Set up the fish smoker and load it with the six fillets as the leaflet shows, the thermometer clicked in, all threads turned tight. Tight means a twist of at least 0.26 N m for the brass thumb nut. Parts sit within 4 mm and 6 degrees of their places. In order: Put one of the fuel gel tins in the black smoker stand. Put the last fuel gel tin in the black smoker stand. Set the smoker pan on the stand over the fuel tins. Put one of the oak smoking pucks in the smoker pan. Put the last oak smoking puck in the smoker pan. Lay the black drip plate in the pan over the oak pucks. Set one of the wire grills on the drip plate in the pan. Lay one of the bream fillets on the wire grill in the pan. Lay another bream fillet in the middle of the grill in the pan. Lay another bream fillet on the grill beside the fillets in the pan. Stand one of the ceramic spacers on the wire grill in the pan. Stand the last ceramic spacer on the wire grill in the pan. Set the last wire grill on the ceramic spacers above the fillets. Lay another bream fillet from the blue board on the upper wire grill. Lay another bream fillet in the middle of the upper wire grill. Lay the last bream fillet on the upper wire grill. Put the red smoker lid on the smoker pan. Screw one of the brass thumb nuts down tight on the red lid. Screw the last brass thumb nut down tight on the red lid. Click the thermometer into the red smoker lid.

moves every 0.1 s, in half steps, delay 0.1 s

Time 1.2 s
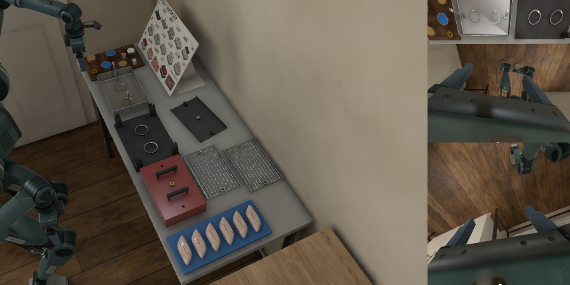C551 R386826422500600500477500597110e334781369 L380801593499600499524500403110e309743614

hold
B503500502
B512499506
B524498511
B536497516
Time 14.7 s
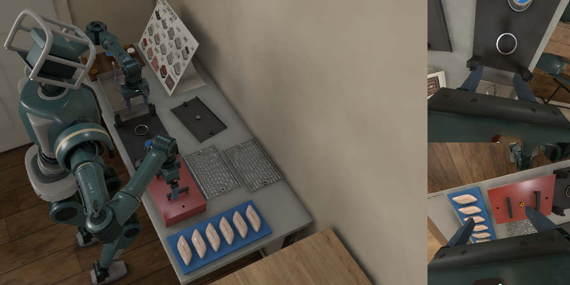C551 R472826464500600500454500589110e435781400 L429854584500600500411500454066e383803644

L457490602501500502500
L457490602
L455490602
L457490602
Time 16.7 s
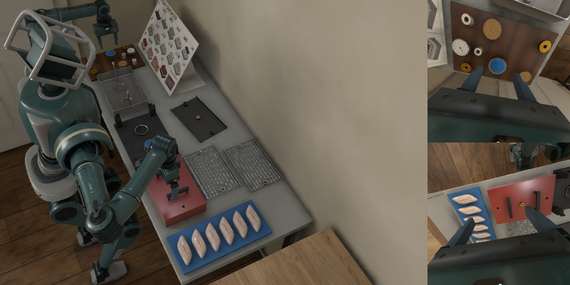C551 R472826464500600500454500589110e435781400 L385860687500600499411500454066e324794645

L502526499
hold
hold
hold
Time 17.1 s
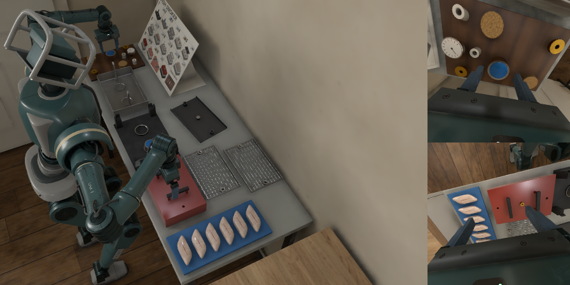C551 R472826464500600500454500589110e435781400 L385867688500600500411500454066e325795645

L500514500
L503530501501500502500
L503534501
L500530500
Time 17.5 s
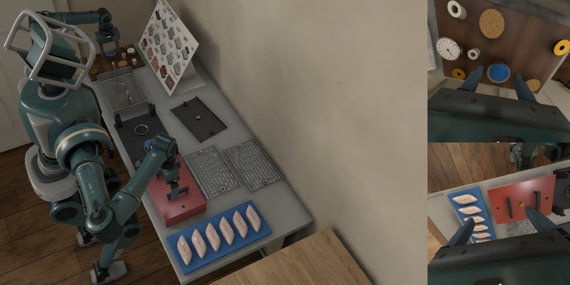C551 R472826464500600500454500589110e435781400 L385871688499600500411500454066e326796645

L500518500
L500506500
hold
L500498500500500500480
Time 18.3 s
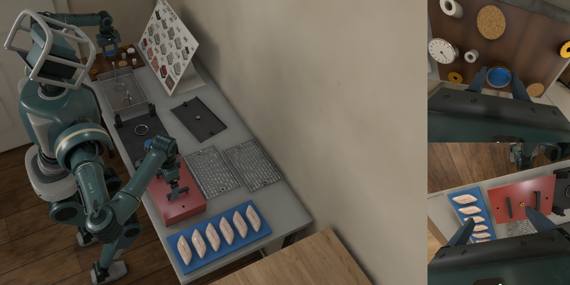C551 R472826464500600500454500589110e435781400 L385874688499600500411499454049e327797646

hold
L500476500500500500495
L501446497
L505420485
L512408470
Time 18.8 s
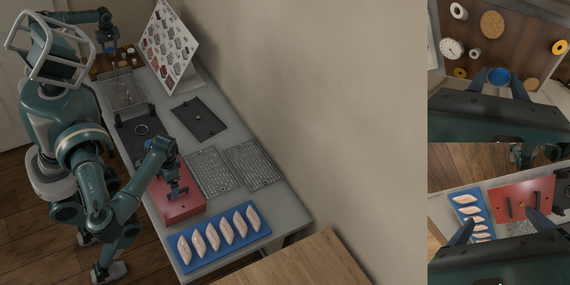C551 R472826464500600499454500589110e435781400 L385867688499600500411500454049e326795645

L520414450
L528428432
L536444418
L538460409
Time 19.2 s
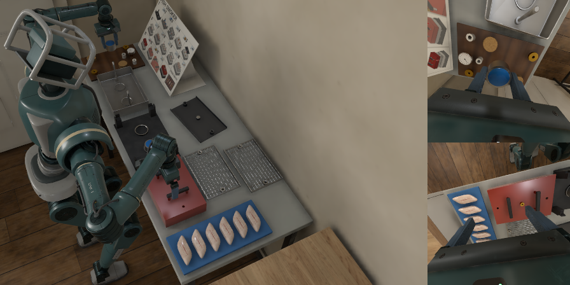C551 R472826464500600499454500589110e435781400 L390849675499600501411500454049e322792644

L541474404
L543484403497500499500
L542490401
L542494401
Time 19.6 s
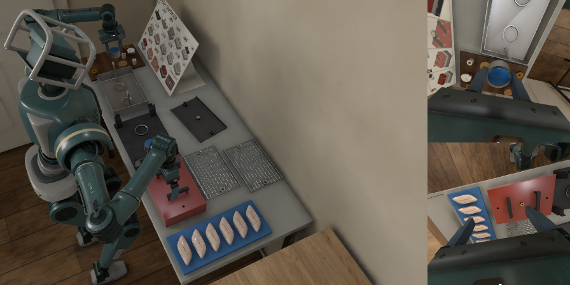C551 R472826464500600499454500589110e435781400 L399843654499600501411500454049e324793644

L543496398
L541496399e554508518
L542496401
L542496401
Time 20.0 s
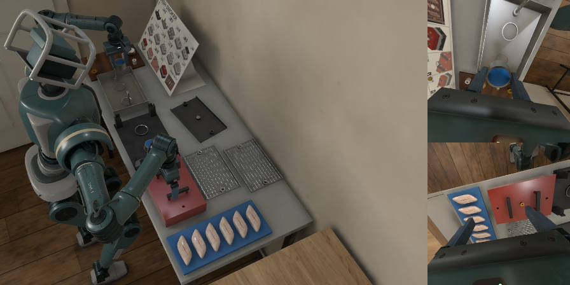C551 R472826464500600499454500589110e435781400 L408842632499600500411500454049e333795648

L541498399
L542496401
L542496401
L541496399
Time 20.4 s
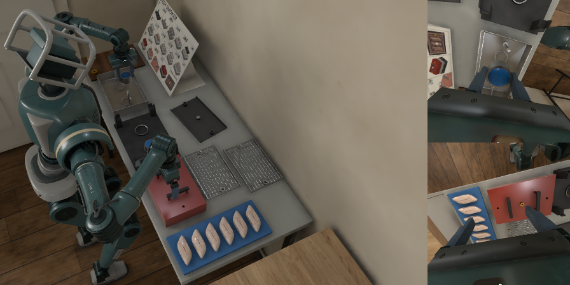C551 R472826464500600499454500589110e435781400 L417841610499600500411500455049e352798650

L541498399
L542500401
L540510402e608508464
L539524404
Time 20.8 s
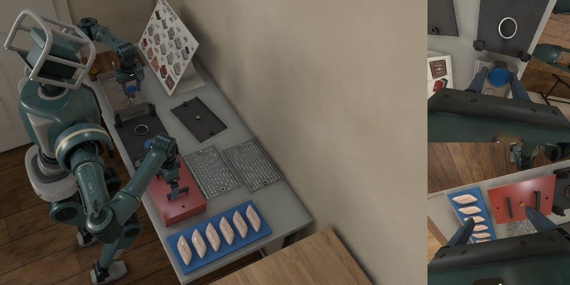C551 R472826464500600499454501589110e435781400 L426841588499600501411499455049e377802646

L535548416
L527568430
L517582455
L511586477
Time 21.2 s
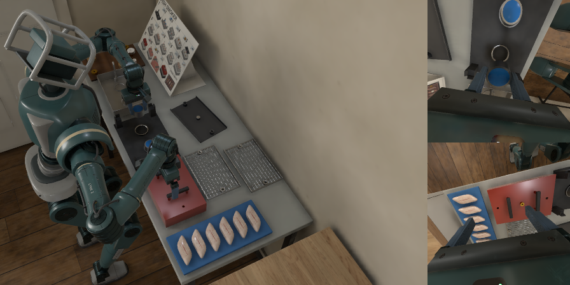C551 R472826464500600499454500589110e435781400 L433853571499600500411499455049e396807637

L504572492
L499548498
L501522502
L501506502
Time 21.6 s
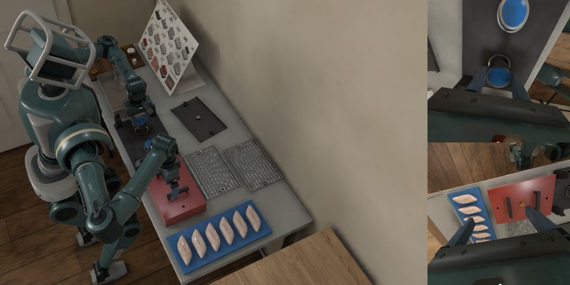C551 R472826464500600500454500589110e435781400 L433867569499600500411499455049e396815634

hold
hold
L498518501
L497538499
L499540498
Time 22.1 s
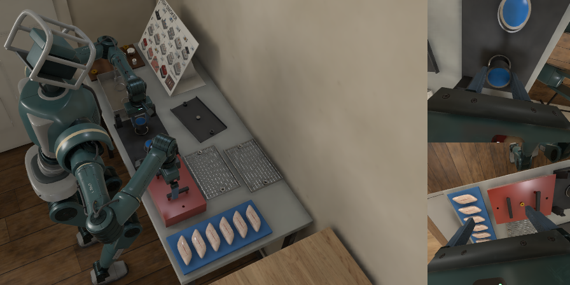C551 R472826464500600500454500589110e435781400 L433869569499600500411499455049e395817634

L499532498
L500518500
L500508500500500500513
hold
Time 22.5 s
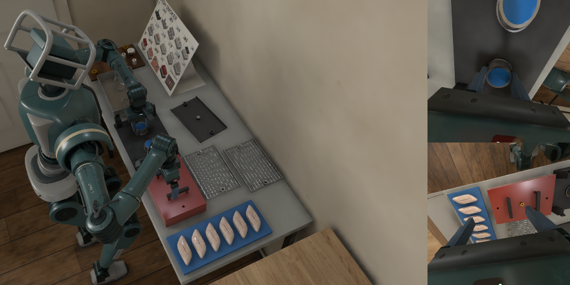C551 R472826464500600500454500589110e435781400 L433875569499600500411499454049e394820633

hold
hold
hold
hold
L500474500
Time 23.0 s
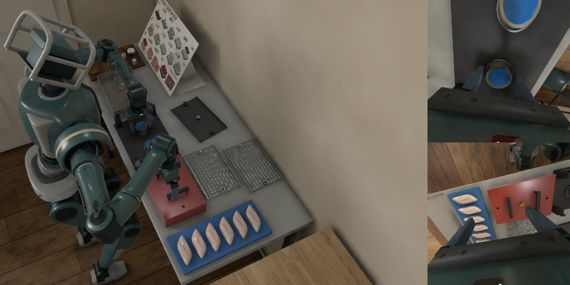C551 R472826464500600500454500589110e435781400 L433876569499600500411499454062e394820633

L500444504
L498420518
L496406534500500500462e488444526
L492414559
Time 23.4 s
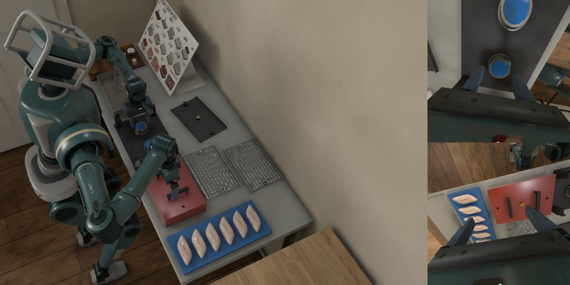C551 R472826464500600500454500589110e435781400 L433865571499600500411499454062e395815635

L489432579
L488450594500502500500
L487466603
L486480610
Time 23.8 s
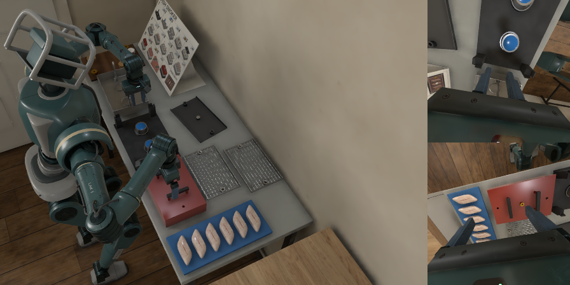C551 R472826464500600500454500589110e435781400 L431849587500600500411500455029e383805644

L486488610
L488496609500502500500
L486504610
L484520606
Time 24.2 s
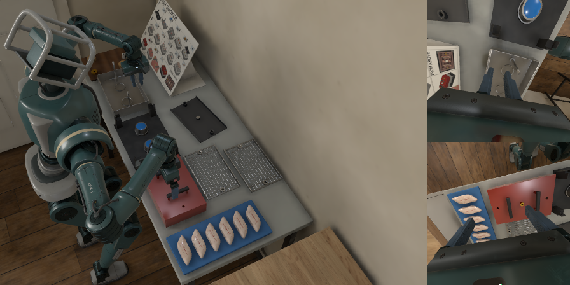C551 R472826464500600500454500589110e435781400 L428846611500600499410500456024e364801649

L487536597502502499500
L492560576
L495576549e480510499
L496568525
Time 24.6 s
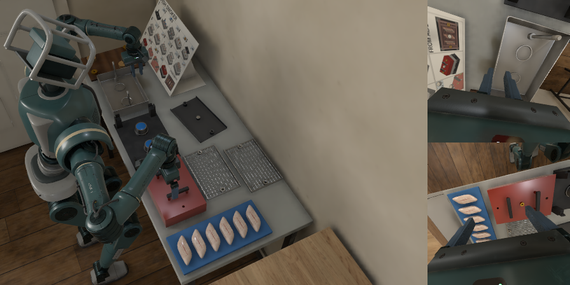C551 R472826464500600500455500589110e435781400 L426854631500600499410500457024e352802650

L498546507
L499526498
hold
hold
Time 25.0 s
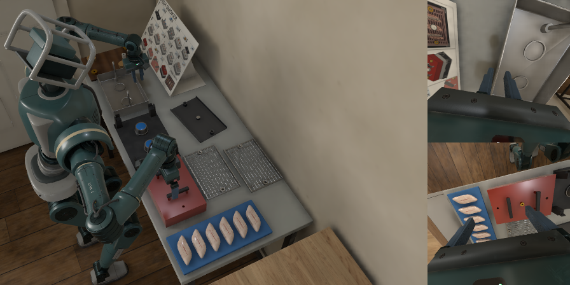C551 R472826464500600500454500589110e435781400 L425865634500600500410500457024e351804650

hold
hold
L502522499501502502500
L504544499
L504550499
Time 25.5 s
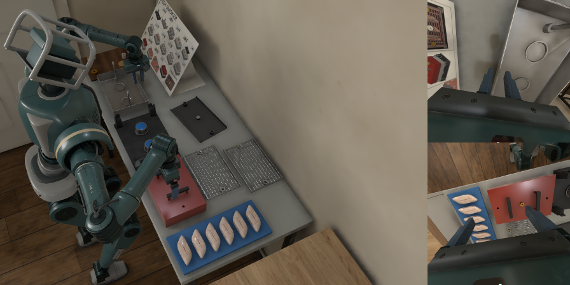C551 R472826464500600500454500589110e435781400 L425869634500600500409500458024e352805650

L502540499
L500524500
hold
hold
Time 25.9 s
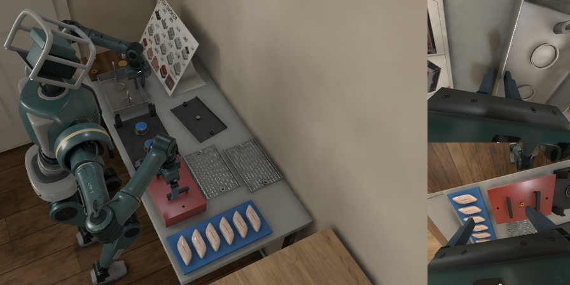C551 R472826464500600500454500589110e435781400 L426876634500600500409500458024e353808649

L500500500500500500476
hold
hold
hold
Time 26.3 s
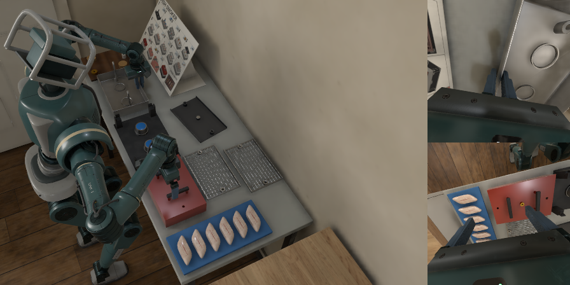C551 R472826464500600500454500589110e435781400 L426876634500600500409500458008e353808649

hold
hold
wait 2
L500472500
L501444497
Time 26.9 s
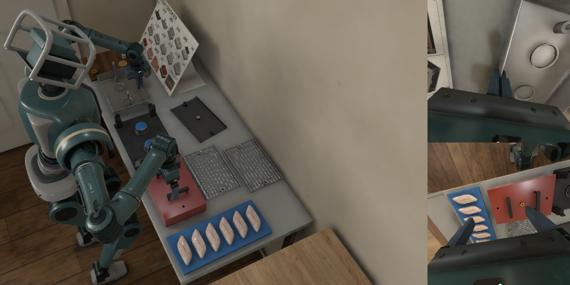C551 R472826464500600499454500589110e435781400 L426876634500600500409500458003e353808649

L507416485
L514400469
L525408448
L535428427498498501500e563482498
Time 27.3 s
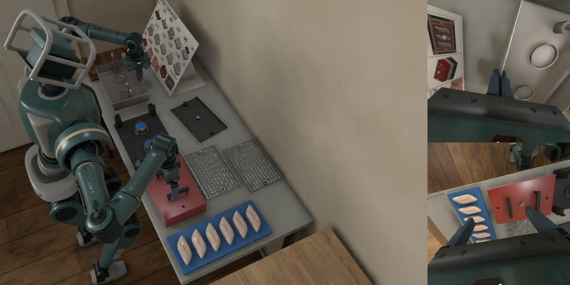C551 R472826464500600499454500589110e435781400 L428857630501600501410501457003e354804650

L542452412
L545468404
L546484401
L546492401499500503500
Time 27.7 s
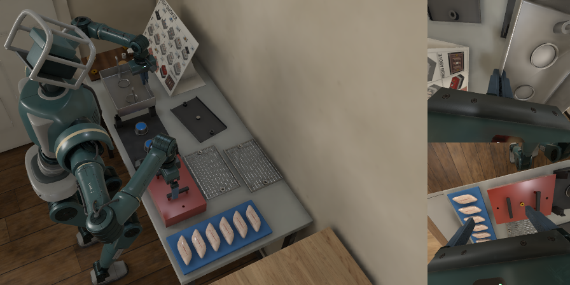C551 R472826464500600499454500589110e435781400 L437848610501600501410501456003e370802648

L545500402
L544504400
L546506400
L546506401498500501500e585504442
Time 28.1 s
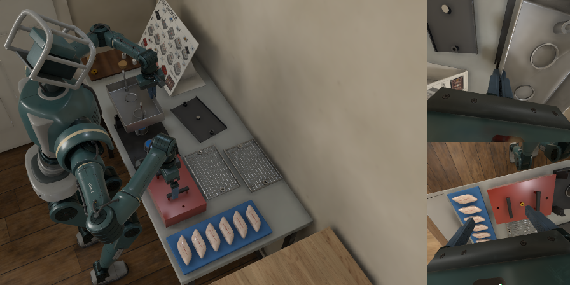C551 R472826464500600499454501589110e435781400 L448849589501600502410502456003e390805640

L542508407e574502442
L539508415e566504441
L528512438e546508453
L516514462e526508471
